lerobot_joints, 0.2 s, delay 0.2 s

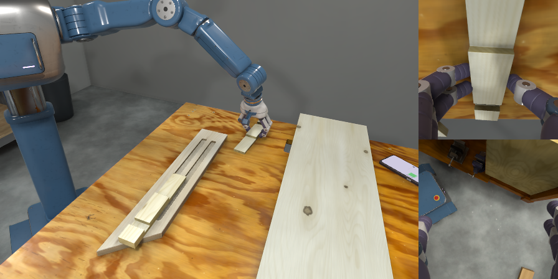R joints 171 60 102 -44 -58 31, 514 -397 210, 24 33 -92, 88 -47 6, 126, tips 0 -75 146, 12 74 147, -12 74 147. L joints 113 43 54 -44 -53 12, 526 667 21, -13 34 -93, -90 -43 -3, 37, tips 0 28 146, 12 -26 147, -12 -25 147. Torso joints 765. Camera 1152 16 532, -69 49 -53, 56 83 4
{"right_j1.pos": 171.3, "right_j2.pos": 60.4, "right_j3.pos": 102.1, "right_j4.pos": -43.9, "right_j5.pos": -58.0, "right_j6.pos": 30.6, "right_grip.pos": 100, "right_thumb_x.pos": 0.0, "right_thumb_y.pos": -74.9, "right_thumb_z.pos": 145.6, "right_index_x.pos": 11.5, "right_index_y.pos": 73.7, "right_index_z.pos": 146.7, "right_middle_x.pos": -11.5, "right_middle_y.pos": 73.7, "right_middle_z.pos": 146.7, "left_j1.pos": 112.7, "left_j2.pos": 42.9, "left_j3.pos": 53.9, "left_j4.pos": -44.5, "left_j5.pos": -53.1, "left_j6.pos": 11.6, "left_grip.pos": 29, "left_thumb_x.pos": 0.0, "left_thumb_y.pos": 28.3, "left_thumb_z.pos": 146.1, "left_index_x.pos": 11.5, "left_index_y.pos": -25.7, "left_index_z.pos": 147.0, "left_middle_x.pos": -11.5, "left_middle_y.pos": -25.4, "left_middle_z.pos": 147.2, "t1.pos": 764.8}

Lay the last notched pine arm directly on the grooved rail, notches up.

{"right_j1.pos": 171.3, "right_j2.pos": 60.5, "right_j3.pos": 102.1, "right_j4.pos": -44.1, "right_j5.pos": -58.1, "right_j6.pos": 30.7, "right_grip.pos": 100, "right_thumb_x.pos": 0.0, "right_thumb_y.pos": -74.9, "right_thumb_z.pos": 145.6, "right_index_x.pos": 11.5, "right_index_y.pos": 73.6, "right_index_z.pos": 146.8, "right_middle_x.pos": -11.5, "right_middle_y.pos": 73.6, "right_middle_z.pos": 146.8, "left_j1.pos": 113.7, "left_j2.pos": 43.2, "left_j3.pos": 54.5, "left_j4.pos": -45.3, "left_j5.pos": -53.6, "left_j6.pos": 11.9, "left_grip.pos": 16, "left_thumb_x.pos": 0.0, "left_thumb_y.pos": 13.9, "left_thumb_z.pos": 141.7, "left_index_x.pos": 11.5, "left_index_y.pos": -15.7, "left_index_z.pos": 144.1, "left_middle_x.pos": -11.5, "left_middle_y.pos": -14.3, "left_middle_z.pos": 143.3, "t1.pos": 764.7}
